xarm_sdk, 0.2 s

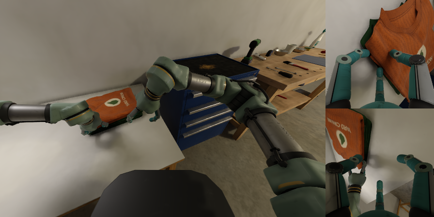R 451 99 980, 24 42 -88, -90 -24 -36, 89, tips 0 -53 147, 45 26 146, -46 26 147. L 488 358 863, 47 28 -84, 72 44 55, 55, tips 0 35 147, 31 -18 147, -31 -18 147. Base. Head 0 42. Camera 109 2 1324, 74 0 -67, 0 -100 0
right.set_servo_cartesian([451.0, 99.3, 980.0, -157.8, 18.8, -68.0])
right.set_gripper_position(533)
right.move_thumb(0.0, -52.6, 146.5)
right.move_index(45.4, 26.4, 146.3)
right.move_middle(-45.6, 26.3, 146.6)
left.set_servo_cartesian([487.6, 358.2, 862.8, 146.9, 0.1, 121.3])
left.set_gripper_position(327)
left.move_thumb(0.0, 35.0, 146.9)
left.move_index(30.7, -17.6, 146.7)
left.move_middle(-30.9, -17.6, 146.9)
base.move(0.0, 0.0, 0.0)
head.move(0.1, 42.0)

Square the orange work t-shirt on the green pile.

right.set_servo_cartesian([451.0, 99.2, 980.0, -157.8, 18.8, -68.0])
right.set_gripper_position(535)
right.move_index(45.7, 26.7, 146.3)
right.move_middle(-45.3, 26.3, 146.6)
left.set_servo_cartesian([480.0, 352.0, 864.1, 146.9, 0.0, 121.3])
left.move_thumb(0.0, 34.8, 146.9)
left.move_index(30.9, -17.6, 146.7)
left.move_middle(-31.2, -17.8, 146.8)
